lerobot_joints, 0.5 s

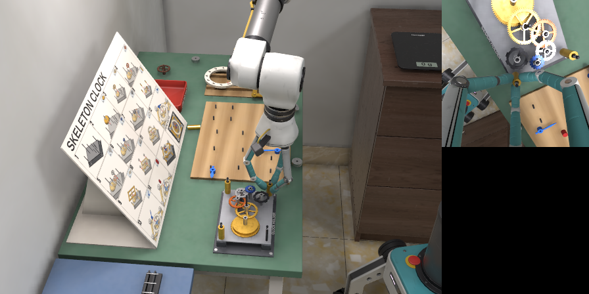R joints 100 17 -105 85 -86 79 -42, 540 30 52, 3 -5 -100, 32 -94 6, 8, tips 0 -9 199, 10 6 199, -8 5 199. Torso joints 303. Base. Camera 770 931 946, -10 -76 -65, -99 15 -2
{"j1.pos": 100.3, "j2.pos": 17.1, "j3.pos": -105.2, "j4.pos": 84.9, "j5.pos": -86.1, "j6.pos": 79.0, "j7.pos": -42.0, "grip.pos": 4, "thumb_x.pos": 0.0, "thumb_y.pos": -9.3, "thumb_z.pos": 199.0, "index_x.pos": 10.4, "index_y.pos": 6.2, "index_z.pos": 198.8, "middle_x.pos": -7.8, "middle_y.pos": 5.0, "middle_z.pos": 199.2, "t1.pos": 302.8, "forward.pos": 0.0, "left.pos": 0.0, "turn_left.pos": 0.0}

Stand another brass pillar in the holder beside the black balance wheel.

{"j1.pos": 102.2, "j2.pos": 18.2, "j3.pos": -104.1, "j4.pos": 85.3, "j5.pos": -84.7, "j6.pos": 80.8, "j7.pos": -42.9, "grip.pos": 11, "thumb_x.pos": 0.0, "thumb_y.pos": -17.1, "thumb_z.pos": 199.1, "index_x.pos": 17.2, "index_y.pos": 9.9, "index_z.pos": 199.1, "middle_x.pos": -15.4, "middle_y.pos": 8.8, "middle_z.pos": 199.4, "t1.pos": 302.8, "forward.pos": 0.0, "left.pos": 0.0, "turn_left.pos": 0.0}
